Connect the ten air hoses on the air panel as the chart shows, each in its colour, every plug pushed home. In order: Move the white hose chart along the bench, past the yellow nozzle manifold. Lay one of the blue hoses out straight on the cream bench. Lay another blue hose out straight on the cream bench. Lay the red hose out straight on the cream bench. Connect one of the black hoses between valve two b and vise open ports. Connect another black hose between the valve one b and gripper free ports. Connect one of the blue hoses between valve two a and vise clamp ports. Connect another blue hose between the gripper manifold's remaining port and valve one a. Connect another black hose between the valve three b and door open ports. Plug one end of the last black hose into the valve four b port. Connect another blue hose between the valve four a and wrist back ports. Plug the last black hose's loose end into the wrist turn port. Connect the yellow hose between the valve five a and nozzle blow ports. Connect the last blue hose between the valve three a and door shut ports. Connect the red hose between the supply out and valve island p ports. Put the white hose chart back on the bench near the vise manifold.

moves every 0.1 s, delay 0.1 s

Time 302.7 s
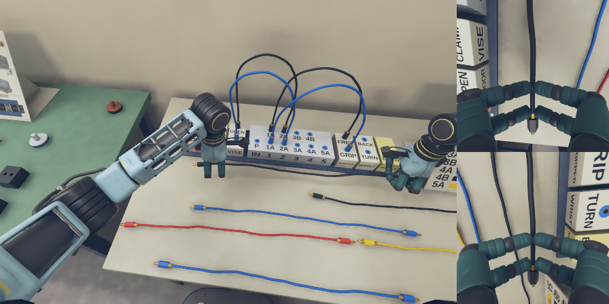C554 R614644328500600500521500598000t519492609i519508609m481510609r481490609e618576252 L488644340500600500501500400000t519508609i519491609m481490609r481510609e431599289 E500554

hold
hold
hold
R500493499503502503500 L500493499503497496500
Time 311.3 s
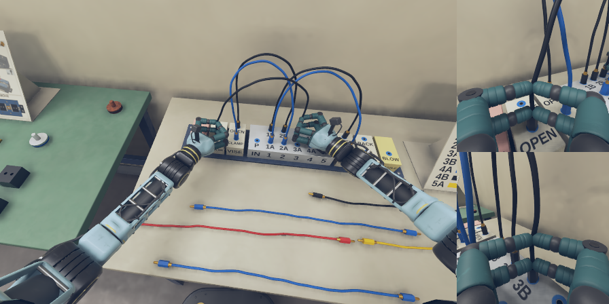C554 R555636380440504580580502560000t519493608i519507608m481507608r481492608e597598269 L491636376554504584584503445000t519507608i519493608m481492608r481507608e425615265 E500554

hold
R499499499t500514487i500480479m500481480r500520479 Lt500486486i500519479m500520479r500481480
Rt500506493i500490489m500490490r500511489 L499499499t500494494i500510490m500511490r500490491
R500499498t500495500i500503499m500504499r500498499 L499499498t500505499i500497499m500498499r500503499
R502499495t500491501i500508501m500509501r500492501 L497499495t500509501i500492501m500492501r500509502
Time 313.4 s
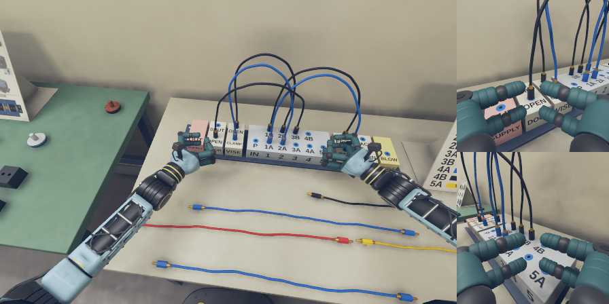C554 R573635356440504580580502560015t519484609i519516609m481515609r481484609e612590249 L481635360554503584584502445015t519516609i519484609m481484609r481515609e414616249 E500554

B495460490
B494451488
B494444486
B493439485
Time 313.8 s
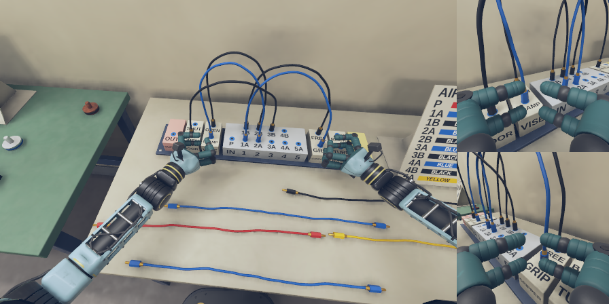C554 R572635356440504580580502560015t519484609i519516609m481515609r481484609e609590250 L481635360554503584584503445015t519516609i519484609m481484609r481515609e411616249 E500554

B493437484
B492435484
B492436484
B492438484
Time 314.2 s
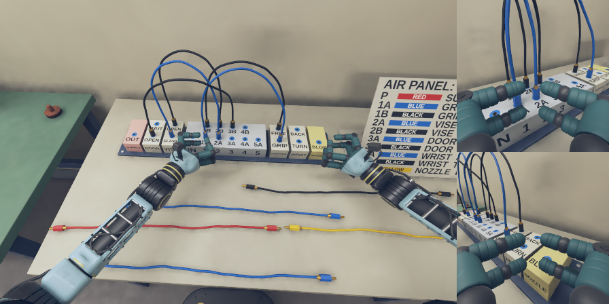C554 R572635356440504580580502560015t519484609i519516609m481515609r481484609e608590250 L481635360554503584584503445015t519516609i519484609m481484609r481515609e410616249 E500554

B493443485
B494449487
B496457490
B497466492
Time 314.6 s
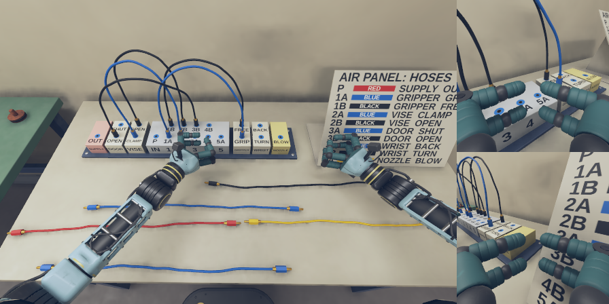C554 R571636357440504580580502560015t519484609i519516609m481515609r481484609e608590250 L480635360554503584584503446015t519516609i519484609m481484609r481515609e410616249 E500554

B497476494
B498487496
hold
hold
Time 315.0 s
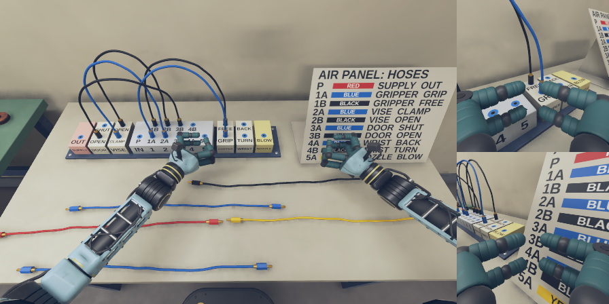C554 R571636357440504580580502560015t519484609i519516609m481515609r481484609e610590250 L480635360554503584584503446015t519516609i519484609m481484609r481515609e412616249 E500554

hold
hold
hold
hold
